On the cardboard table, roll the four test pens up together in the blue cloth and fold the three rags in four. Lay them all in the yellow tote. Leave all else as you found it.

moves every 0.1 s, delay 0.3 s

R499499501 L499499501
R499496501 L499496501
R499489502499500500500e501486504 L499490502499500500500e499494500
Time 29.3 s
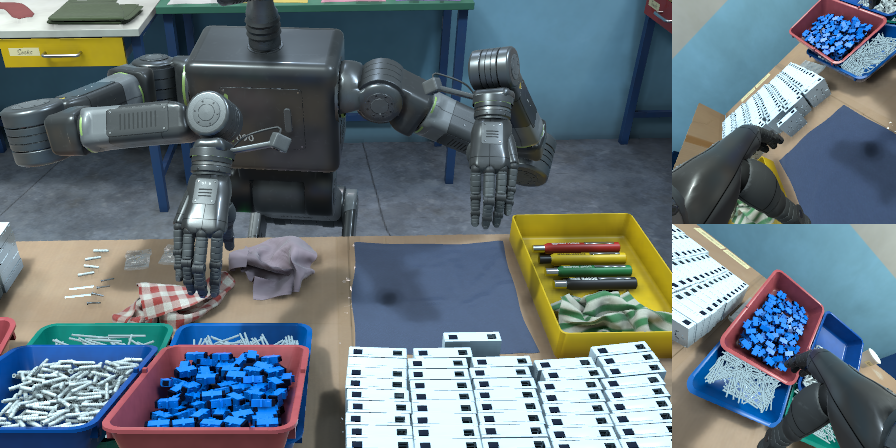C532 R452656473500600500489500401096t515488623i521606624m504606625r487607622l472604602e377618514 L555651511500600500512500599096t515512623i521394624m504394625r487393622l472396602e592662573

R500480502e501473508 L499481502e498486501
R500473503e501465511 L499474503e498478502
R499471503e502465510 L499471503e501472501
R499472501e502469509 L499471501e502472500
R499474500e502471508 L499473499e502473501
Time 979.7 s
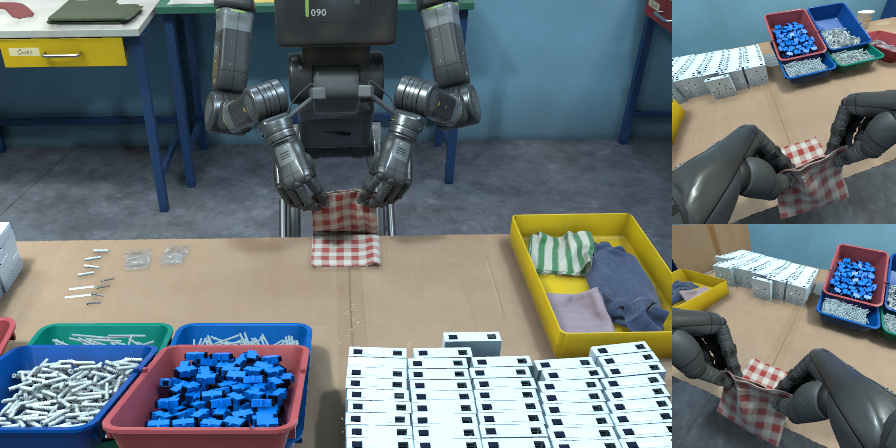C532 R489677554546588515503516401000t515537625i521552626m503552626r488547622l472549609e432663635 L511677555453588512497485599000t515463625i522450625m504450626r487453622l473451609e568661637

R501515485508500500500e497482479 L500515485509500501500e498484481
R501516485509500500500e499481478 L500516485510500501500e496482479
R500517486510501500500e503480478 L501517486510500500500e493483480
R500517486511501501500e510481479 L501518486510500500500
R500515487509500501500 L500516488509500500500
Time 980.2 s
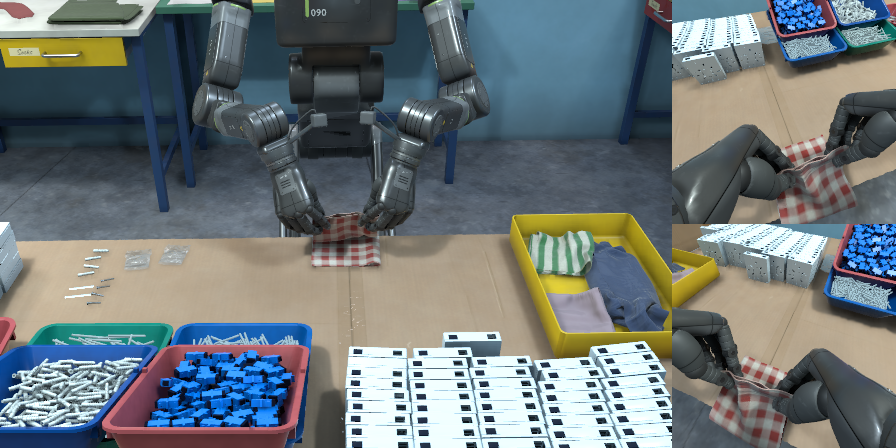C532 R489686546545584530503532405000t515537625i521552626m503552626r488547622l472549609e430654624 L511686547453584527498468595000t515463625i522450625m504450626r487453622l473451609e568653626

R501510493506500500500 L500509493506500500500
R501503498502500500500 L500502498
hold
R500498502
hold
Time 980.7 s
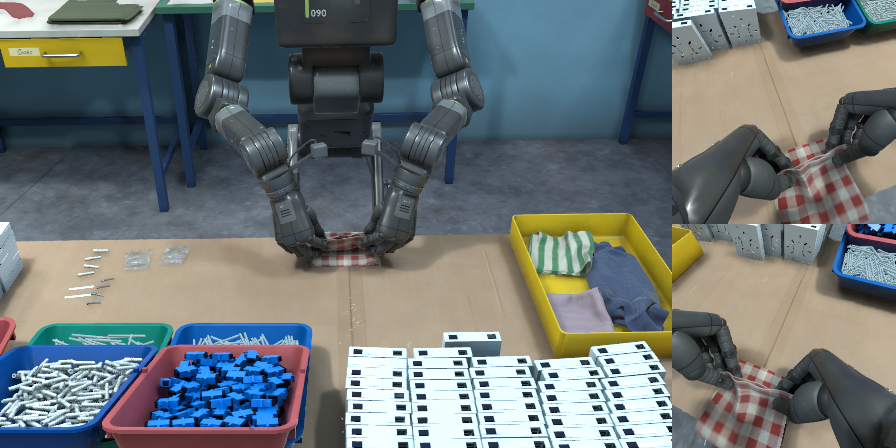C532 R489692541545579541503545411000t515537625i521552626m503552626r488547622l472549609e435647616 L511692542453580538498456590000t515463625i522450625m504450626r487453622l473451609e563647619

hold
L500499501
R500498501 L500498502
R500498502
L500499502
hold
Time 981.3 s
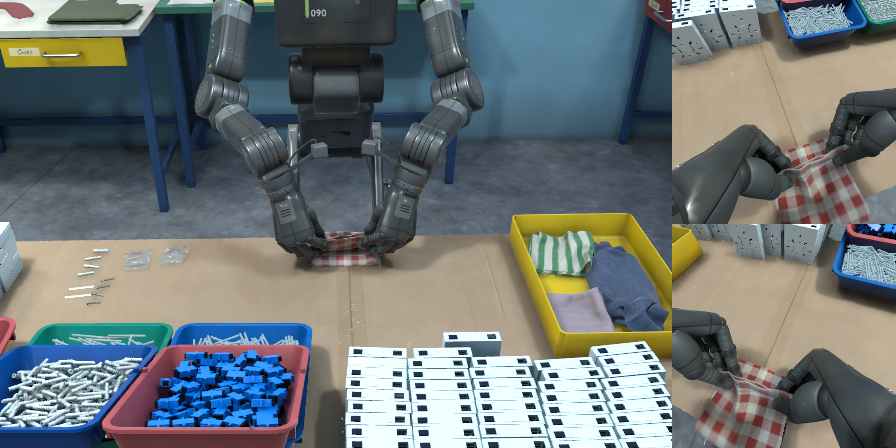C532 R490692542545580540502544410000t515537625i521552626m503552626r488547622l472549609e435647617 L511692542453580538498457590000t515463625i522450625m504450626r487453622l473451609e563647619

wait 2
R499500498501500500500 L500500499501500500500
R499501496 L500501498502499500500
R500502495501500500500 L500502498
R501502497 L500502499501500500500
hold
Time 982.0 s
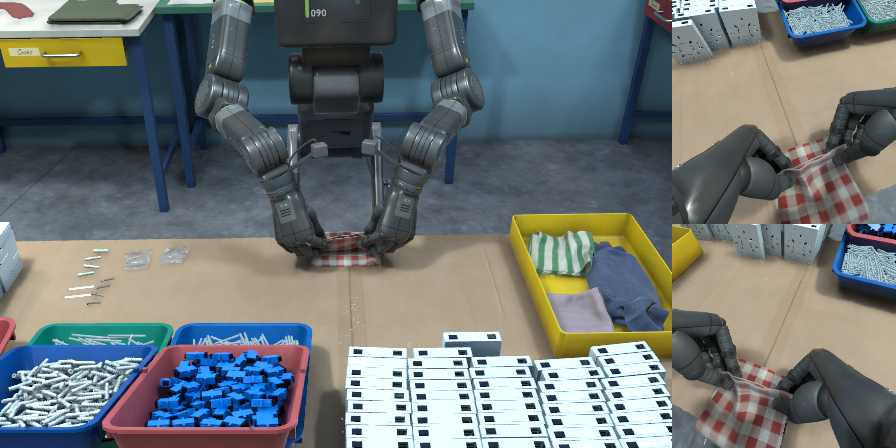C532 R489692541545579541502545411000t515537625i521552626m503552626r488547622l472549609e435646616 L511692542453580538498456590000t515463625i522450625m504450626r487453622l473451609e562646619

R500499500 L500499500
hold
hold
hold
R500498501t502520493i499488496m501494497r500501500 L500498501t502480493i498510496m500505497r500499500l499499500
Rt501514496i500493498m501497498r500503500l500503501 L500497501t501486496i499505498m500502498r500497500l499497500
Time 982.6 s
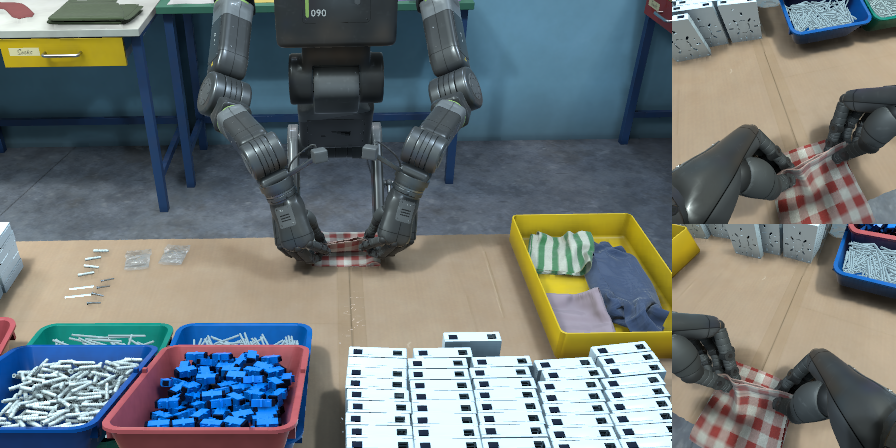C532 R489693540545579542502545411000t515537625i521552626m503552626r488547622l472549609e436645615 L511694541453579539498454589000t515463625i522450625m504450626r487453622l473451609e561646618

R499497500t500501499i500506501m501505499r500510500l500507500 L500497500t500498498i499492501m500494499r500488501l499492500
R499497499t500504499i500504501m501501499r500505500l499505500 L500497499t500496499i500496501m501497499r500495500l500495500
R500496497t500498499i499509499m500506499r500508500l500508500 L500497497t501502499i500491500m501492500r500492499l500492500
R501497496t500502499i500505499m500501500r500501500l501503500 L500496496499500501500t501499500i500492500m500497500r500499499l501497500
R500496495499500500500t500495499i500508497m500506500r500506500l501507500 L500496495t501505499i500489497m500493500r500493500l500493500
R500496495498501500500t500499500i500502500m500501500r500502500l501502500 L500497495498500500500t500502500i500498499m500499500r500498500l500498500
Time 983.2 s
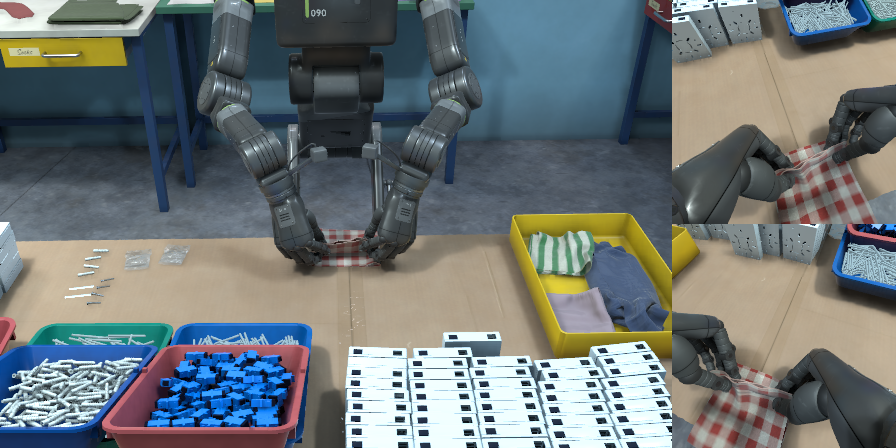C532 R489693539545579542502545411004t515537625i521556626m504556625r488556622l472558609e437645614 L511692540453579539498454589004t515463625i521445626m504443625r487444622l472442609e561645617

R501495494497501500500t500493500i500505500m500506500r500507500l500507500 L500496495497500499500t500507500i500496500m500494500r500494500l500493500
R501495494497500500500t500496500i500502501m500503500r500504500l500504500 L500495494497500499500t500504500i500499501m500497500l500496500
R500493494496500500500t500491500i500507500m500508500r500508500l500508500 L501493493496500500500t500509500i500493500m500492500r500491500l500491500
R500491494496500500500t500491500i500508500m500509500r500508500l500508500 L501490493495500500500t500509500i500492500m500492500r500492500l500492500
R500486495494500499500r500507500l500507500 L501485495494500500500t500507500
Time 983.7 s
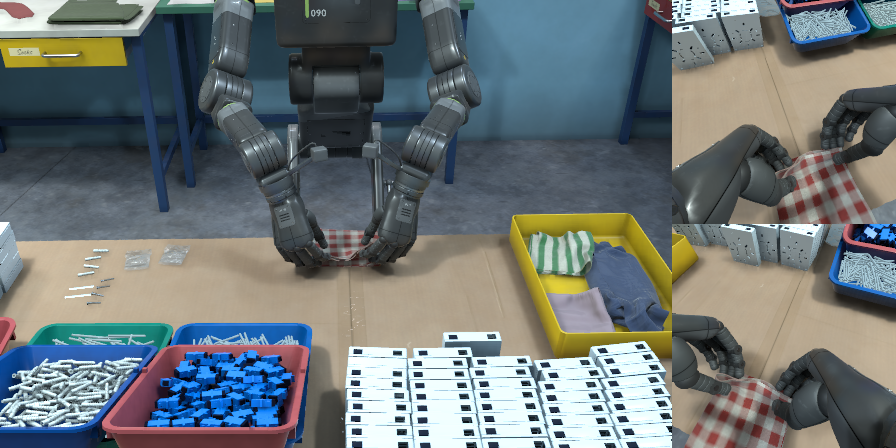C532 R489691535545580539502543410015t515532624i521562625m504562625r487562622l472564609e438643613 L511691537453580537498457590016t515468624i521437625m504438625r487438622l472435609e560643616

R501479496493500499500 L500480496493500500500r500497500
R500474499492500500500m500501500 L500474499492500500500
R499471501491500500500 L500471502492500500500
R500480502 L500480503494500500500
L500492502
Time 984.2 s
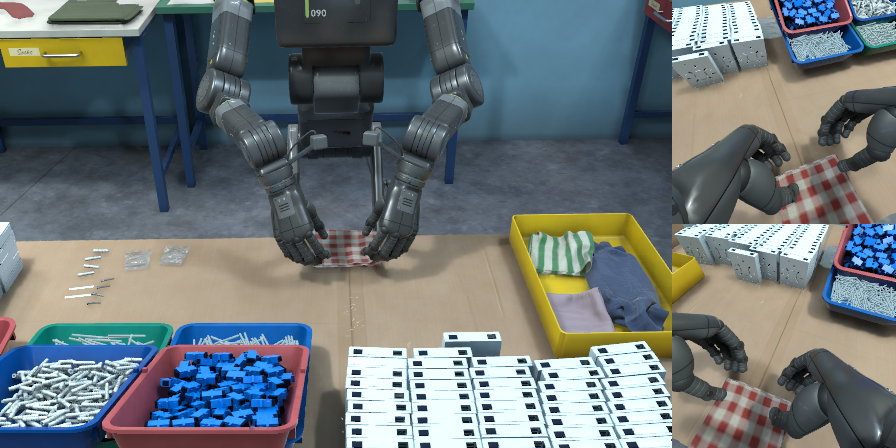C532 R490683532545584530502533405032t515523624i521570625m504571625r487571622l472573609e435643613 L511683534453584528498468595032t515477624i521430625m504430625r487429622l472427609e563644617

R500499501 L500499501500500500500
L500499500
hold
hold
hold
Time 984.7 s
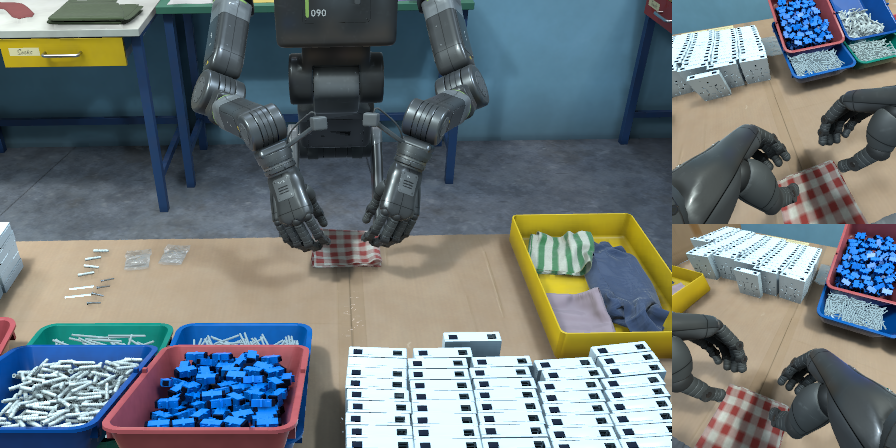C532 R490679532546585526502528404032t515523624i521570625m504571625r487571622l472573609e433644614 L512679534453585523498473596032t515477624i521430625m504430625r487429622l472427609e565645618

hold
R491493507496499501500 L498496510495500497500t500503500i500498500m500497500r500497500l500497500
R482488514492497502500 L496494520490500494500t500504500i500496500m500496500r500496500l500496500
R476485519490497502500 L494492527487501493500
R477485519490497502500 L494492528487501493500
R478487517491497502500 L495494526487501493500
R479488516492496502500 L495496525488501494500
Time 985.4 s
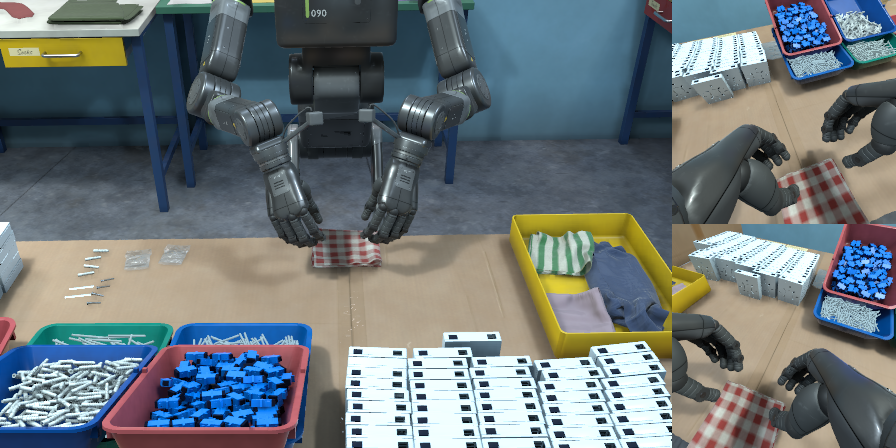C532 R485676536543588521504521402032t515523624i521570625m504571625r487571622l472573609e426648619 L511677538457589515497481598038t515479624i521427625m504427625r487426622l472424609e569650623

R481490516492497501500 L495499524488501495500
R483491516493498501500 L494502525487500495500e510513522
R484493516494499501500 L494505524487500495500
R485493516494498501500 L494505524487501495500
R485495516494498501500e479502517 L494507524487501495500
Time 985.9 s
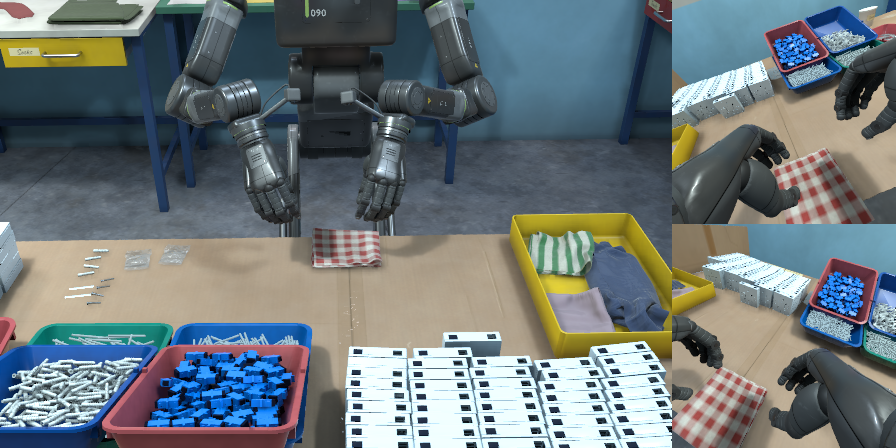C532 R474670544540591508508505400032t515523624i521570625m504571625r487571622l472573609e413653629 L508676551468594495498505600040t515480624i521426625m504426625r487425622l472424609e574658634

R485494515494498501500e479501517 L494507524486501495500
R486494515494499501500e480501518 L494507524486501495500
R486495516493499501500 L495506524487501495500
R486495515493499502500 L495507523487500496500
R485495515494498502500 L495509522486500496500
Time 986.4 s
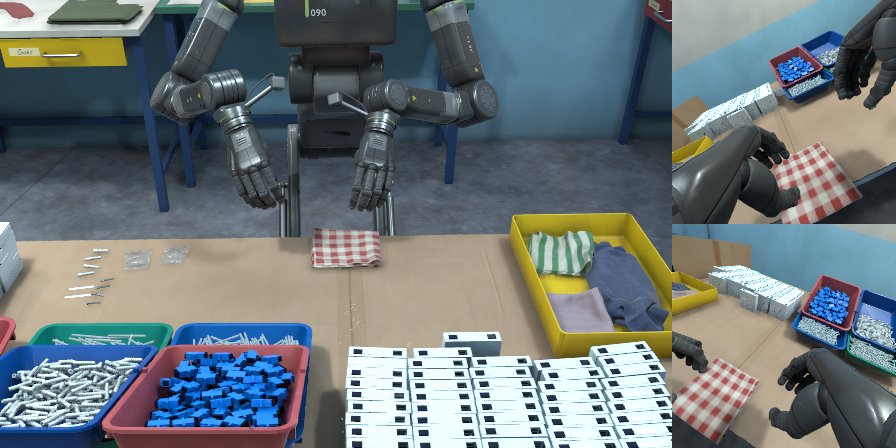C532 R466668551537593499511495401032t515523624i521570625m504571625r487571622l472573609e403654638 L506679562475593472500529596040t515480624i521426625m504426625r487425622l472424609e577665648

R485495514494498501500 L496510519486499496500
R485497514494498501500 L496512517486498496500
R485498513494499501500 L497513514487497497500
R485498513495499501500 L497515514486497497500
R484498512495498500500 L497515513486497497500e491506525
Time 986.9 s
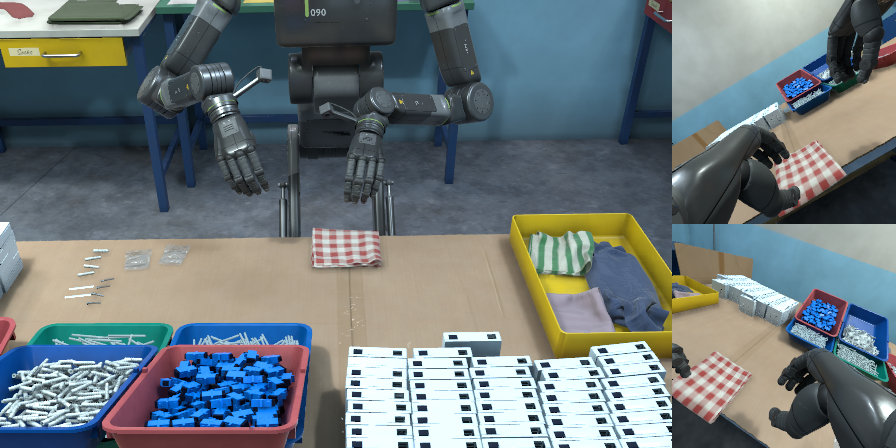C532 R457665559535593488514482403032t515523624i521570625m504571625r487571622l472573609e394654648 L503684573483584448503553584040t515480624i521426625m504426625r487425622l472424609e576671663

R485498512494498501500 L497515512486497497500e491505521
R485498512494498501500 L498514509486496498500e491503516
R484498512494499501500 L498516507486497498500
R484499512494499501500 L499515501486497498500
R484500512494499501500 L500516496486497498500
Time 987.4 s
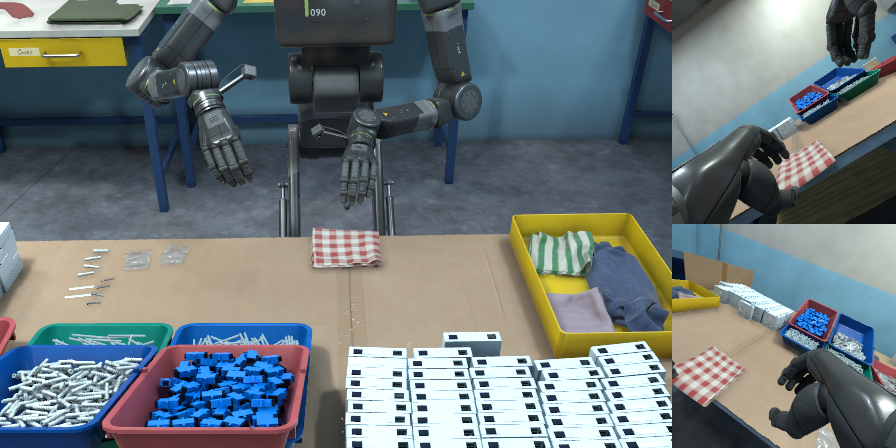C532 R449665566534592479517472405032t515523624i521570625m504571625r487571622l472573609e385651660 L502691579490569428502572569040t515480624i521426625m504426625r487425622l472424609e572674676

R484500511494500501500 L500515491485497499500
R484500510495500501500 L500515490486497499500
R490500506497500501500 L500509493491498499500
R497499502
hold
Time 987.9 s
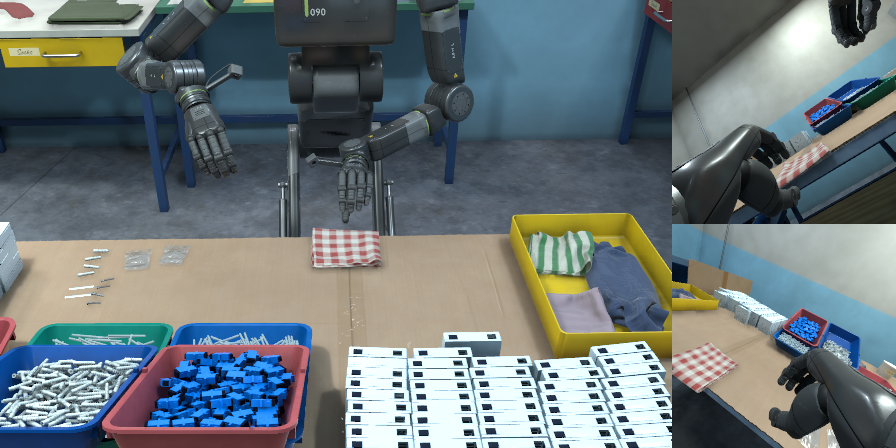C532 R440664572533590470518463409032t515523624i521570625m504571625r487571622l472573609e378646672 L501699576495549413501587549040t515480624i521426625m504426625r487425622l472424609e566674672

hold
hold
hold
R501500499 L501500499
R501500498
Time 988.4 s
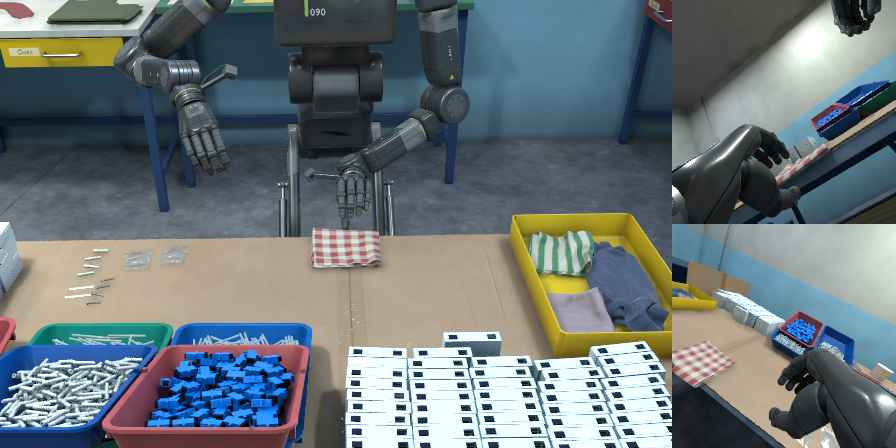C532 R439664572532589469518462409032t515523624i521570625m504571625r487571622l472573609e378645674 L501700576496547412501588547040t515480624i521426625m504426625r487425622l472424609e565674671

L502500498
R502500499
hold
hold
hold
Lt500501500i500499500m500501500
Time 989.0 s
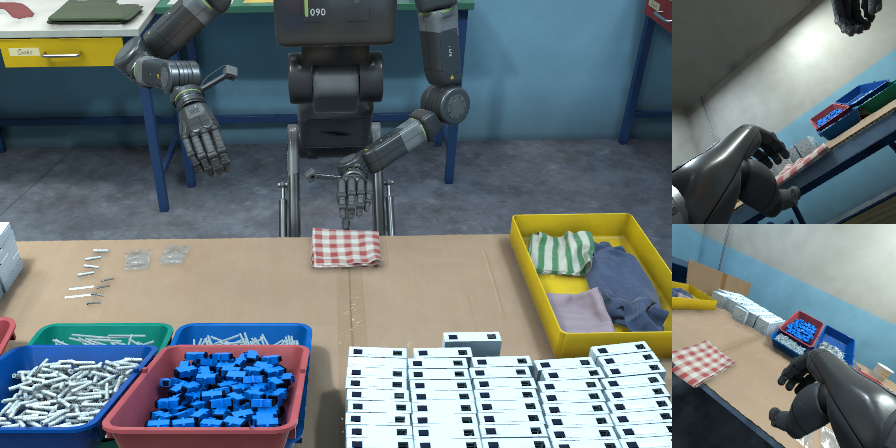C532 R440665572532590469518462409032t515523624i521570625m504571625r487571622l472573609e378646673 L501700575496547412501588547040t515480624i521426625m504426625r487425622l472424609e565674671

Lt500508502i499491502m500510495r500506498l501501500
Lt500519501i497480501m501522480r501520487l503515496
Lt500526499i495476499m502528461r502534464l506533481
Lt500523497i495479496m502519457r502528455l506535460
Li497488497m501507472r502513464l505519460
Lr501502483l501505474
Lm500500496
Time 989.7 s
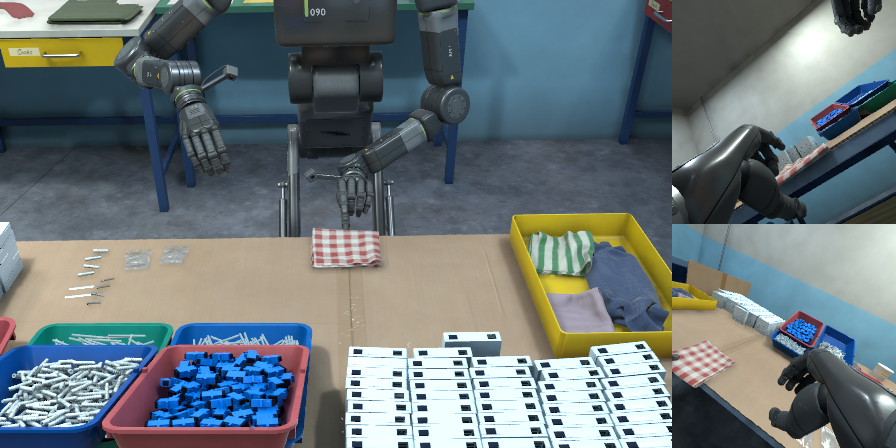C532 R440665572532590469518462409032t515523624i521570625m504571625r487571622l472573609e378646673 L501700575496547412501588547067t515508624i516398624m506456581r489461580l479461580e565674671

Lr500500498
Lr500500498l500500498
Lr500500498
Lr500500498l500500498
hold
Lr500499499l500500499
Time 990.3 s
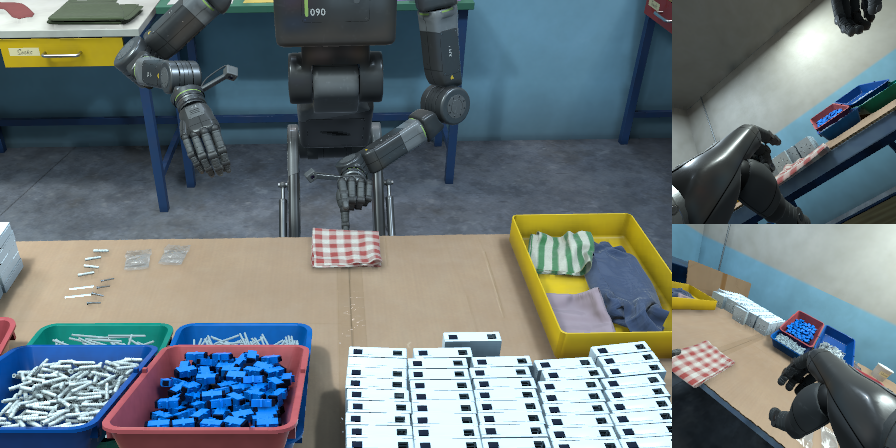C532 R440665572532590469518462409032t515523624i521570625m504571625r487571622l472573609e378645673 L501700575496547412501588547072t515512623i515394624m506456574r490461568l479462562e565674671

Lr500499499l500499499
hold
Lr500499499
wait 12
L500500497t500493502i499507502
L500501495
L500500492t500489503i500511503m500500499r500500499l500500498
L501499491t500495500i500505500m500500501r499500500l500500499
L501498490500500501500t500492499m500500501
L501499490t500493499i500502499r500500501l500500501
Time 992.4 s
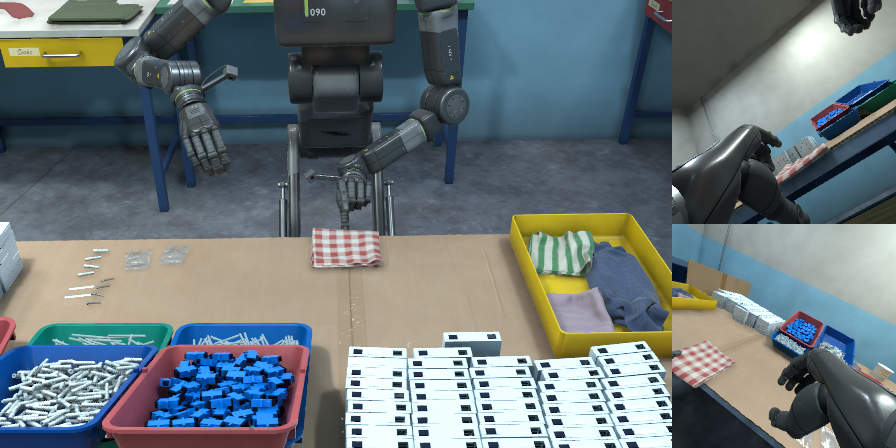C532 R440665572532590469518462409032t515523624i521570625m504571625r487571622l472573609e378646673 L501700574496547412501588547061t515505625i515402626m506456574r490460566l479461560e565674670

L501499491t500498499i500503499
L501499491t500496500i500507500
L501499491t500495500i500505500
L501499491i500506500
L501499492t500496500i500505500
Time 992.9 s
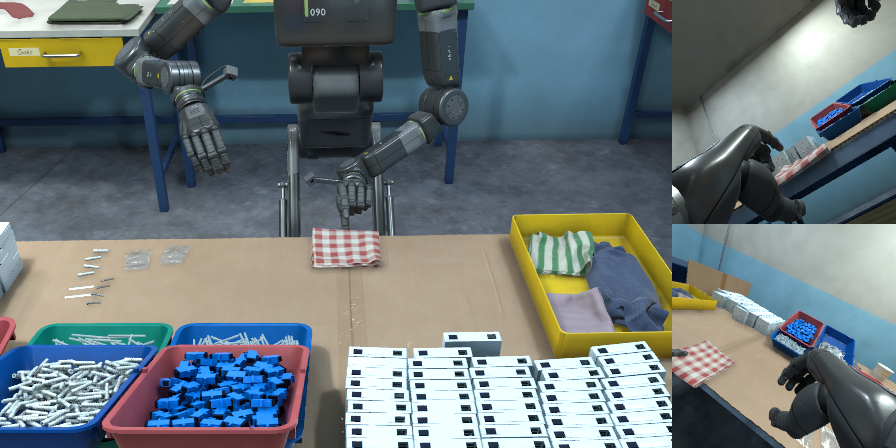C532 R440665572532590469518462409032t515523624i521570625m504571625r487571622l472573609e378646673 L501700569496547412500588547050t515497624i515408625m506456575r490460566l478461560e564674666

L501499492t500496500i500505500
L502499493t500496500i500505500
L502499493t500496500i500505500
L501499495t500497500i500505500
L500499496t500497500i500505500
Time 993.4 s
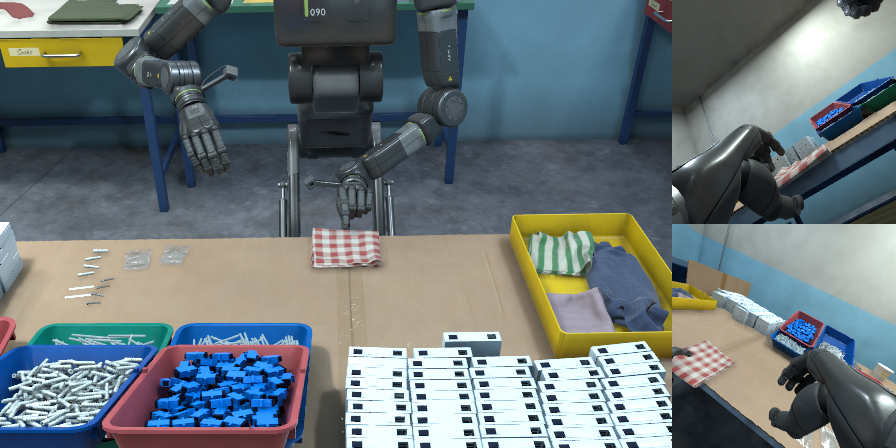C532 R440665572532590469518462409032t515523624i521570625m504571625r487571622l472573609e378646673 L501699565496547412500588547039t515490624i515417625m506456575r490460566l478461560e563673664

Lt500497500i500504500
L501500499t500496500
Lt500496500i500504500
Lt500496500
Lt500496500
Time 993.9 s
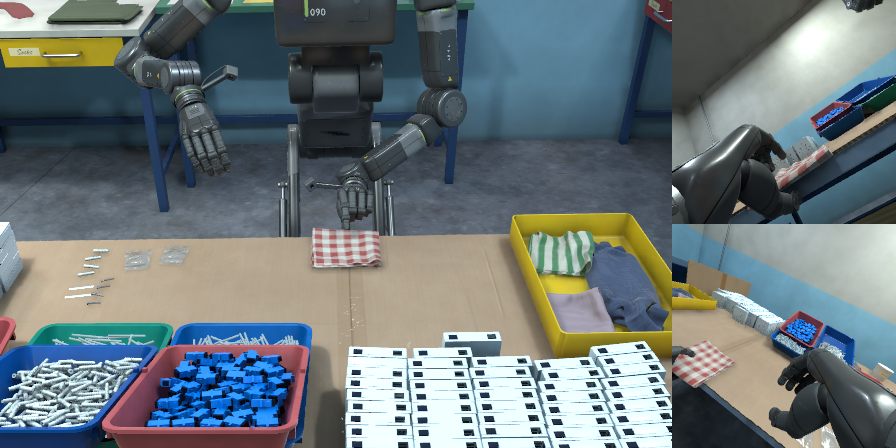C532 R440665572532590469518462409032t515523624i521570625m504571625r487571622l472573609e378646673 L501699563496547412500588547030t515485624i515424625m506456575r490460566l478461560e562673663

Lt500496499i500504499m500500499r500500499l501500499
Lt500499500i500501500l501500500
L501499500t500498500i500503500
Lt501493499i501507499m500500498r500500498l500500498
L501499500t500497500i500502500m500500501r500500501l500501500
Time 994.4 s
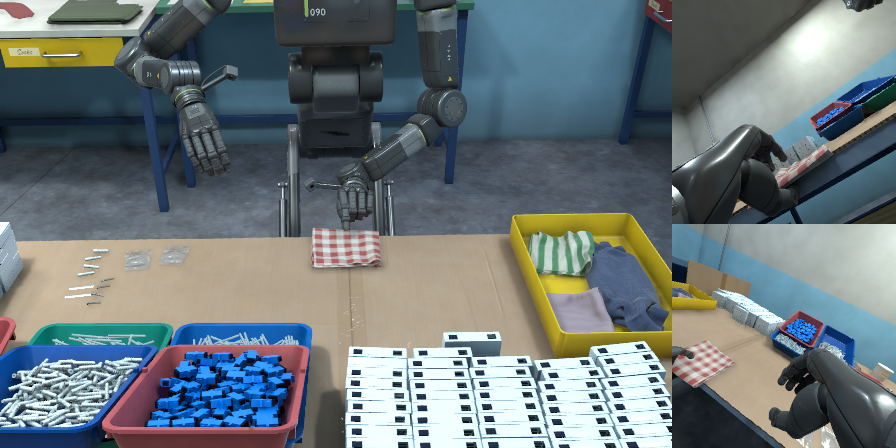C532 R440665572532590469518462409032t515523624i521570625m504571625r487571622l472573609e378646673 L501699563496547412500588547022t515479624i515428625m506456574r490460566l479461559e562673662

L501498500t500497500i500502500m500500501r500500501l500501500
L501498501t499501501i499499501l500500501
Lt500497500i500503500
L500499502t500496500i500504500
Lt500495500i500505500
L501499502t500496500i500504500
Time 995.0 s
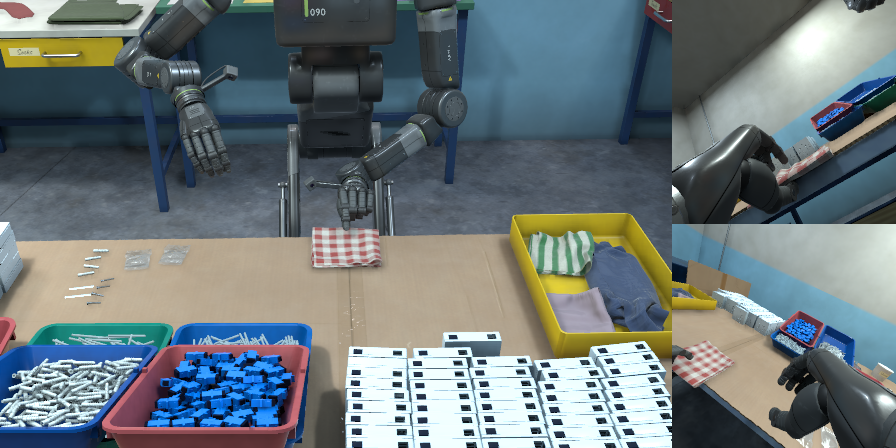C532 R440665572532590469518462409032t515523624i521570625m504571625r487571622l472573609e378646673 L501699564496547412500588547016t515475624i515432625m506456574r490460566l479461559e563673663

L501500501t500496500i500505500
L501501502t499496500i500505500
Lt499496500i500505500
L501501501t500496500i501505500
Lt500496500i500505500
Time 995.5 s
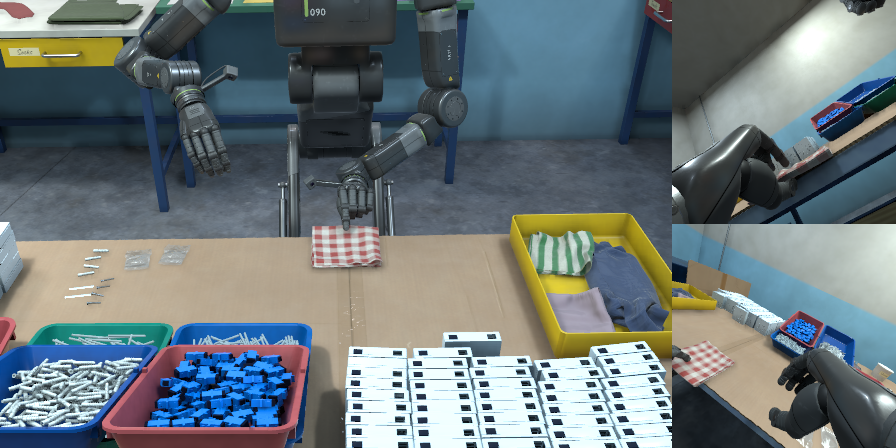C532 R440665572532590469518462409032t515523624i521570625m504571625r487571622l472573609e378646673 L501699564496547412500588547006t515469624i515439625m506456574r490460566l479461559e563673664

Lt500496500i500505500
Lt500496500i501505500
Lt500495500i501506499
Lt500494500i501507498
Lt500493500i501507498
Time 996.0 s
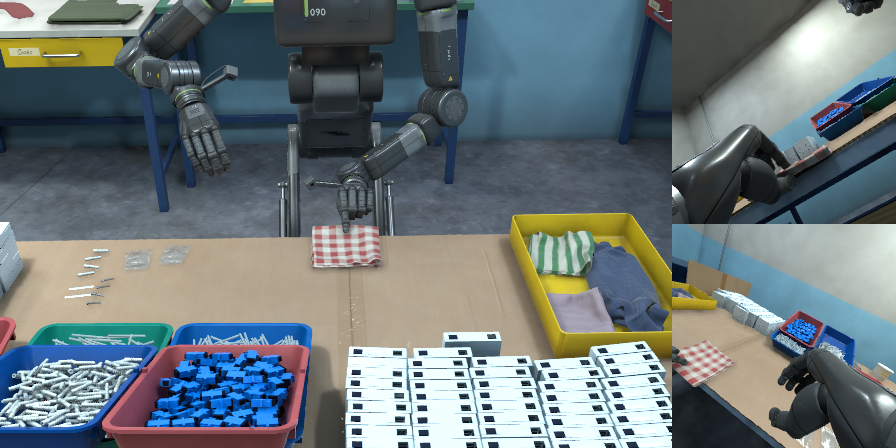C532 R440665572532590469518462409032t515523624i521570625m504571625r487571622l472573609e378646673 L501699565496547412500588547000t515464625i516445626m506456574r490460566l479461559e563673664

Lt501493498i501506498
Lt501487495i502511496m500500498r500500498l500500499
Lt502482493i503517494m500500497r500500497l501500497
Lt502481493i503518493m500500497
Lm500500497r500500497l501499497
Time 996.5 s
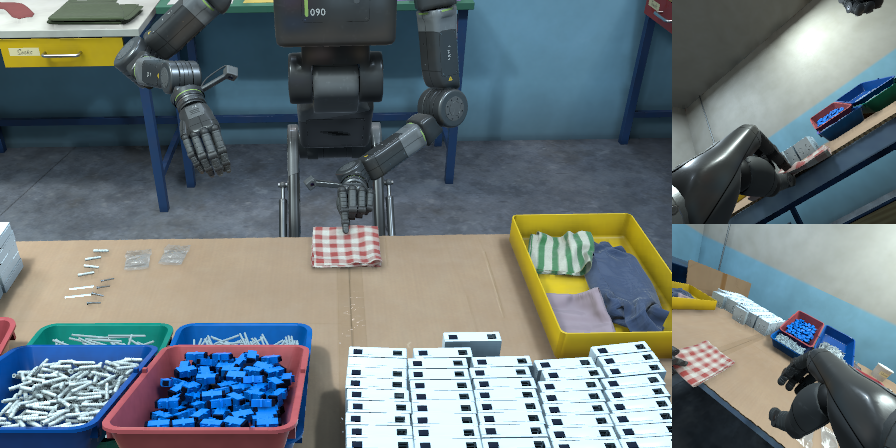C532 R440665572532590469518462409032t515523624i521570625m504571625r487571622l472573609e378646673 L501699565496547412500588547000t515463626i516446626m506456574r490460566l479461559e563673664

Li502518493m500500497r500500497
Lm500500497r500500497l500500498
Lm500500497r500500497l500500498
Lm500500497l500500498
Lm500500497r500499497l500499498
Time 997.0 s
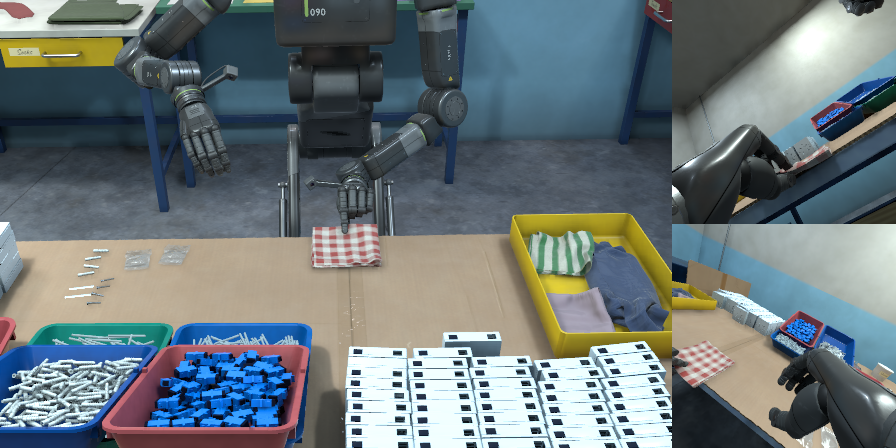C532 R440665572532590469518462409032t515523624i521570625m504571625r487571622l472573609e378646673 L501699565496547412500588547000t514463625i516447626m506456569r490460561l479460555e563673664

Lm500500497l500499498
hold
Lm500499498r499499498l500499499
Ll500499499
Lr500499499
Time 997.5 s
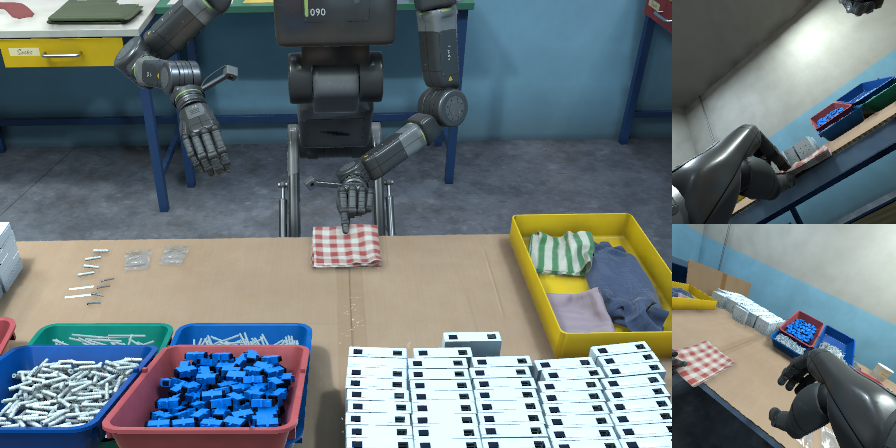C532 R440665572532590469518462409032t515523624i521570625m504571625r487571622l472573609e378646673 L501699565496547412500588547000t514463625i516448626m506456564r490459557l478459552e563673664

Lr500498499
L501497499502500500500
L501493498504500500500
L501489498505500500500
L501487498506500500500
L501486496507500500500
L501486495507500500500
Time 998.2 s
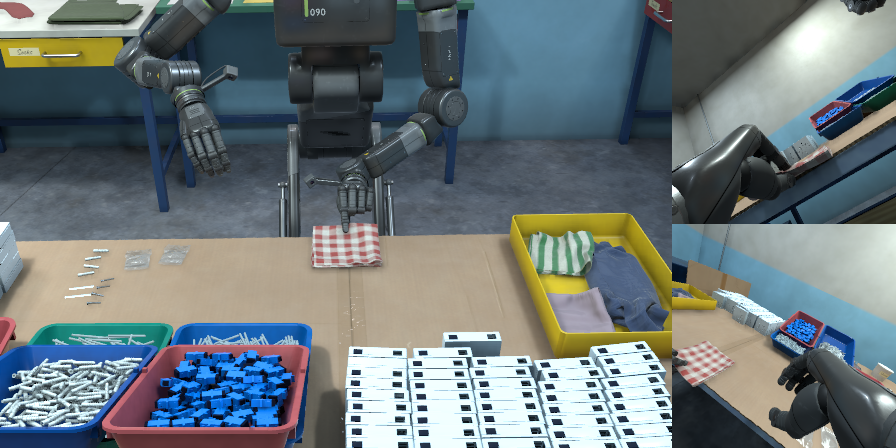C532 R440665572532590469518462409032t515523624i521570625m504571625r487571622l472573609e378646673 L501697564496550413500587550000t514463625i517448626m506455563r490457556l478458551e563674665

L501484494508500500500
L501483493510500500500
L501483492510499500500
L501483491511499501500
L501482489511499501500
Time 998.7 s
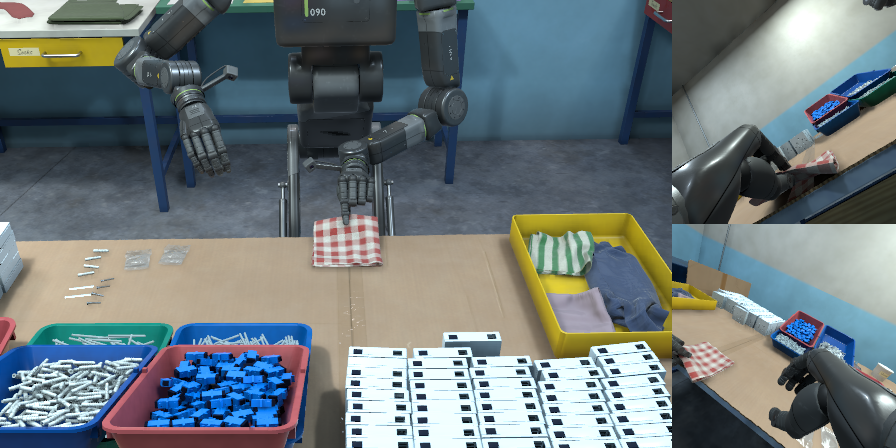C532 R440665572532590469518462409032t515523624i521570625m504571625r487571622l472573609e378645673 L501690562496562422501578562000t514463625i517448626m506455563r490457556l478458551e563674667

L501482488511499500500
L501483487512500499500
L501483486512500499500
L501484485512500500500e498492470
L501485485512499500500e502488465
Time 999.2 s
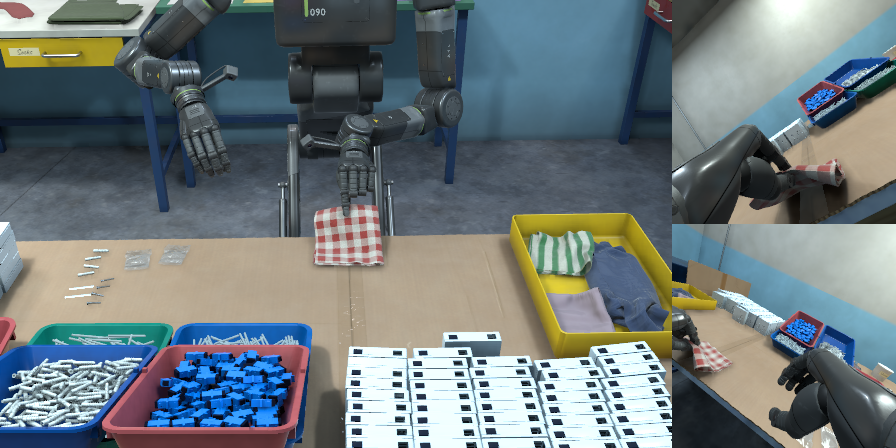C532 R440665572532590469518462409032t515523624i521570625m504571625r487571622l472573609e378646673 L501682558497575434499566575000t514463625i517448626m506455563r490457556l478458551e559673661

L501484484512499499500e501485463
L501485483512499499500e499484465
L501486483511499500500e499482465
L502485482511499500500e498480466
L502484483511499500500e494481470
